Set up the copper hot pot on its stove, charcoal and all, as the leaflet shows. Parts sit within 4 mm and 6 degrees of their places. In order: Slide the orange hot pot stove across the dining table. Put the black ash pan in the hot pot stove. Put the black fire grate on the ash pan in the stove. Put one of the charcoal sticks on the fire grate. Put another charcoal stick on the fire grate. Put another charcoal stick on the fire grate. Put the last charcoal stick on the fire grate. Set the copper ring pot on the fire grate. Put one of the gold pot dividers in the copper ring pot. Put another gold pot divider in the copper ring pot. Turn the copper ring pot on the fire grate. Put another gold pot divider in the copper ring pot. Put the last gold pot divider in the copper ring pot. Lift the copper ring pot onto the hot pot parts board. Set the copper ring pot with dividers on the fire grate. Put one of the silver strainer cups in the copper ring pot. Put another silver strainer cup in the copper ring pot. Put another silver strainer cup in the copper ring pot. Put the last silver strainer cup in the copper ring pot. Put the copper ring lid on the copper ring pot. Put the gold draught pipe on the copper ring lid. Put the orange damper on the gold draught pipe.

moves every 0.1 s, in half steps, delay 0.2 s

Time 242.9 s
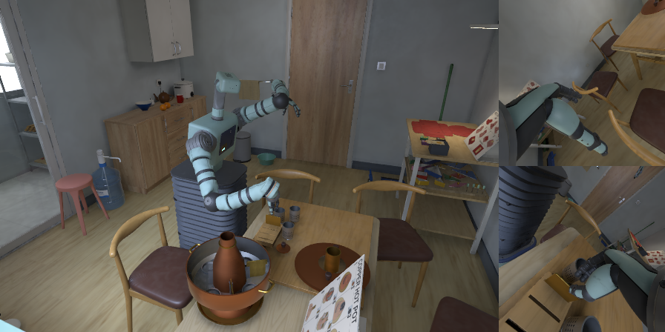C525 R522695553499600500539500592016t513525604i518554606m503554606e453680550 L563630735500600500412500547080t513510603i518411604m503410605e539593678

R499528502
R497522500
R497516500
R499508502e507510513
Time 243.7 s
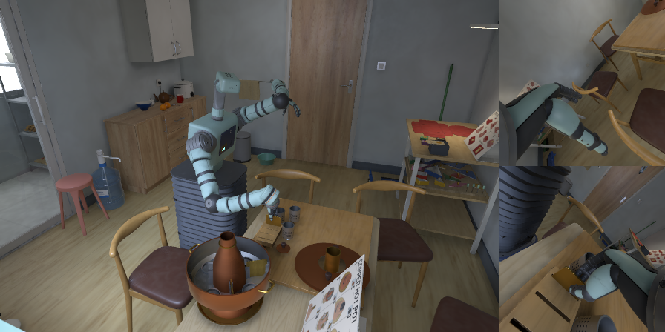C525 R522703552499600500539500592016t513525604i518554606m503554606e453685555 L563630735500600500412500547080t513510603i518411604m503410605e539593678

Rt500505500i500493499m500494499
Ri500494500
Rt500504500i500495500m500496500
Rt500504500i500495500m500496500
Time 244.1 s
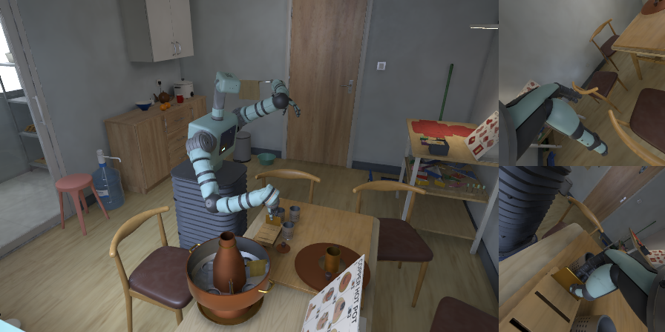C525 R522703552499600500539500592006t513529604i518548606m503548605e453685555 L563630735500600500412500547080t513510603i518411604m503410605e539593678

Ri500494499m500496500
Rt500504500i500496500m500496500
Rt500502499i500498499m500501500
Rt500507497i499496498m500500499
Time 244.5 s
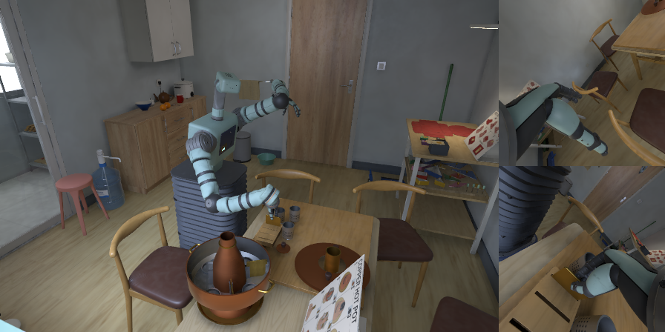C525 R522703552499600500539500592001t513531605i518544606m503545605e453685555 L563630735500600500412500547080t513510603i518411604m503410605e539593678

Rt501512495i499492496m500498498
Rt501514495i499493496m500497498
Rt501515495i499492496m500496499
hold
Rm500498500
Rt502514495
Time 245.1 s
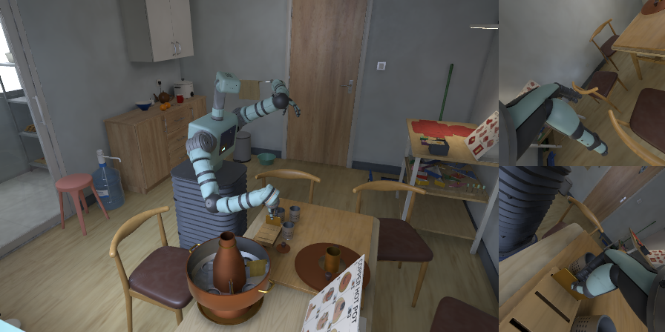C525 R522703552499600500539500592000t512532604i516542605m503543604e453685555 L562630735500600500412500547080t513510603i518411604m503410605e539593678

R500494500
R499476502
R497452500
R497424500
R497404500501500498500e507448458
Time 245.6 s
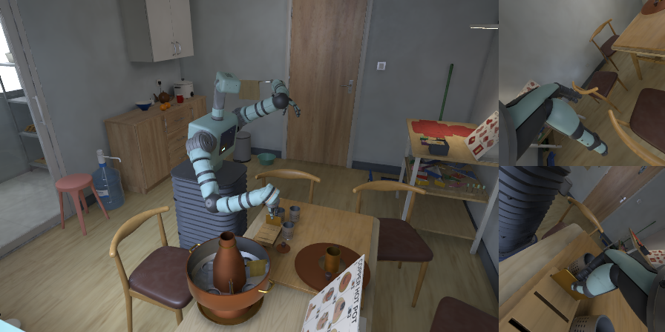C525 R522698552499600500539500592000t512532604i516542605m503543604e453682552 L563630735500600500412500547080t513510603i518411604m503410605e539593678

R494400495501504498500e505446458
R487408485500512500500e495446461
R472426461500528500500i501494497m501497498
R458444440500544500500
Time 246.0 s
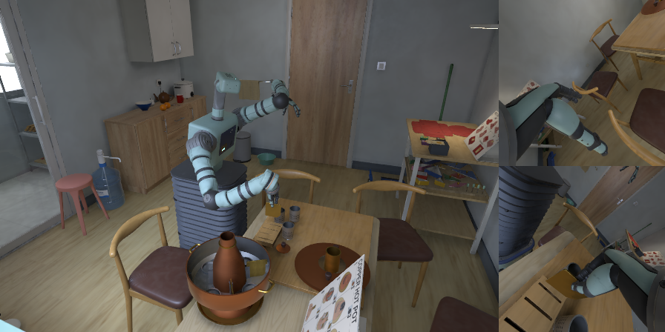C525 R522681551500600500541500591000t512532604i516542605m503544605e452670542 L563630735500600500412500547080t513510603i518411604m503410605e539593678

R448456430500552500500
R445458424500556500500e442486483
R444458421502556501500e447486487
R446458423500556500500e449482488
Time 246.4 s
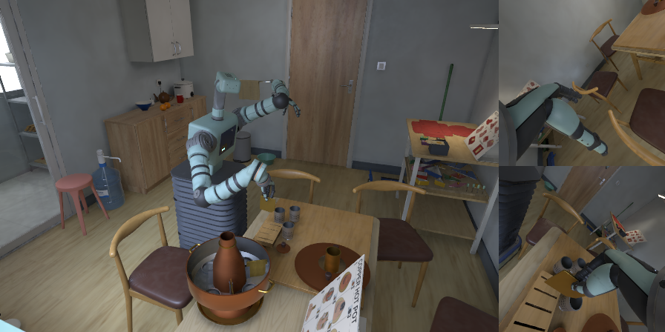C525 R512669537500600500569500572000t512532604i518541605m504544605e439665537 L562629735500600500412500547080t513510603i518411604m503410605e539593678

R448458424500558500500e450478489
R446458423499558502500e455476490
R446456423499556502500e461474492
R446456423499556502500e465472493
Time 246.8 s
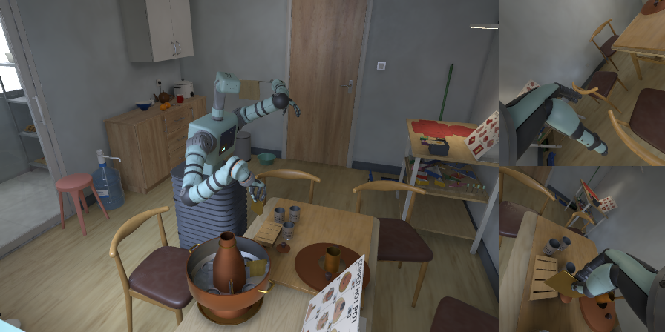C525 R499659518500600500595500530000t512532604i518541605m504545605e428660534 L562630735500600500412500547080t513510603i518411604m503410605e539593678

R445458424499556502500e469472494
R445458424499558502500
R446458423497558500500t504514495i499495498m500495498
R446458423497558500500e484470495
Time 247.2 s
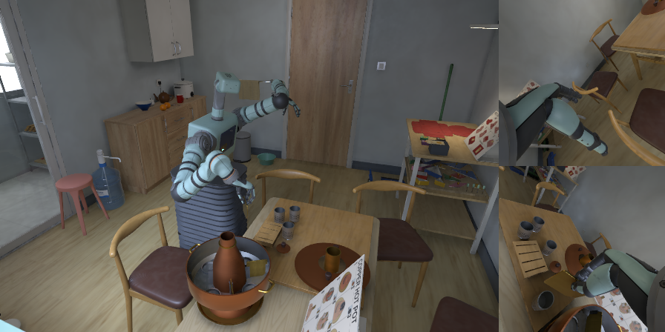C525 R487650500500600501599500488000t512532604i518541605m504545605e420654533 L562629735500600500412500547080t513510603i518411604m503410605e539593678

R444458421499558502500e492466494
R444458421499558502500e492462494
R445458424499558502500e496456492
R445458424499558502500e501454493
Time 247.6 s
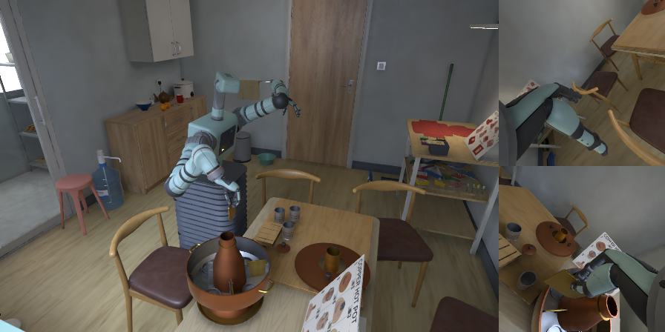C525 R476642482500600501585500447000t513532605i518541605m504544605e416646531 L562629735500600500412500547080t513510603i518411604m503410605e540593678

R446460423496558502500e505452494
R445470424496556502500e509458495
R448492430499554502500
R453520436499550502500
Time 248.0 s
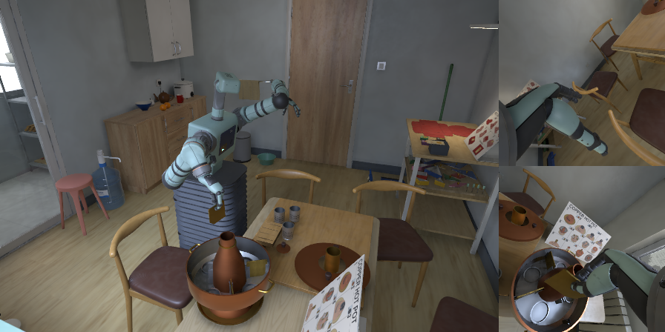C525 R465635467500600501559500419000t513532605i518541605m504544605e417635530 L562629735500600500412500547080t513510603i518411604m503410605e540593678

R459552443496544502500
R462580451496538502500
R471594465499528502500
R483594482499516502500
